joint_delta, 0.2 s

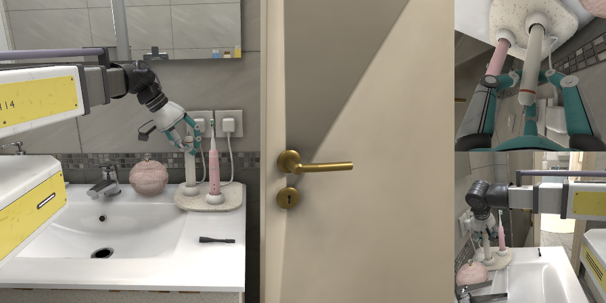R joints -76 57 57 -30 -74 -10, 313 575 151, 53 15 -84, -4 99 15, 17, tips 0 -19 146, 16 11 145, -8 6 142. Torso joints 737. Camera 475 -364 432, -6 95 -30, 100 6 -3

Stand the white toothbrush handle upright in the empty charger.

R500500500499500501485t501510496i491488493m499499500 T484
